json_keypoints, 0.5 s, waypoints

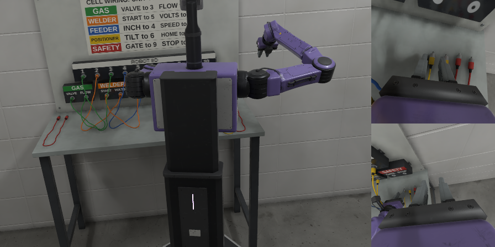R 583 -285 1106, 68 17 -71, 24 -97 0, 30. L 560 -29 849, 68 18 -71, 26 -97 0, 30. Base. Camera -1446 -211 1628, 90 16 -41, 15 -99 -6
{"right": {"points": [501.2, -305.6, 1191.5, 577.2, -260.6, 1106.5, 589.4, -309.3, 1106.5]}, "left": {"points": [477.8, -51.4, 934.0, 566.4, -53.4, 849.3, 553.3, -5.0, 849.3]}, "base": [0.0, 0.0, 0.000]}

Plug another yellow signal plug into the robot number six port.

{"left": {"points": [492.0, -44.9, 903.7, 580.5, -48.6, 819.0, 568.4, 0.0, 819.0]}, "base": [0.1, 0.0, 0.000]}
